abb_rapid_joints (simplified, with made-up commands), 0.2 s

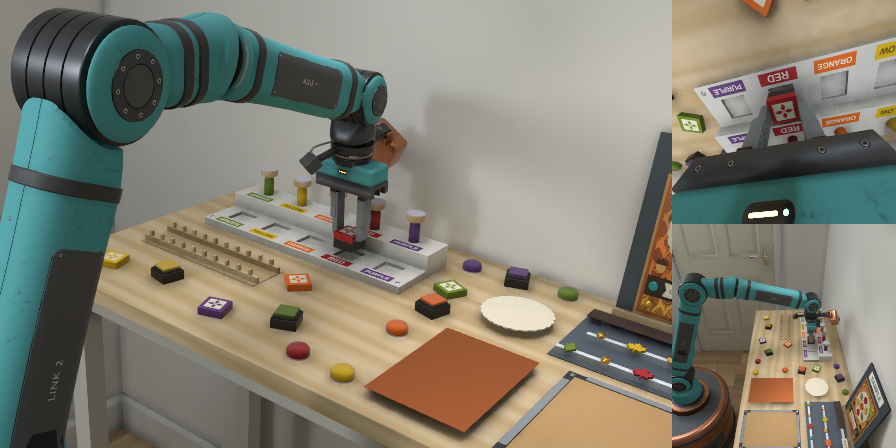R joints -4 16 91 0 71 7, 816 52 859, 4 0 -100, 6 100 0, 37. Base. Camera -275 -630 1380, 78 51 -37, 56 -83 5
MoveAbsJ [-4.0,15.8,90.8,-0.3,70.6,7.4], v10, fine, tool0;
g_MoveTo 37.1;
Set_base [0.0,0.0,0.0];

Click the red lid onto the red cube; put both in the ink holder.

MoveAbsJ [-3.9,16.1,91.8,-0.3,69.3,7.4], v60, fine, tool0;
g_MoveTo 26.5;
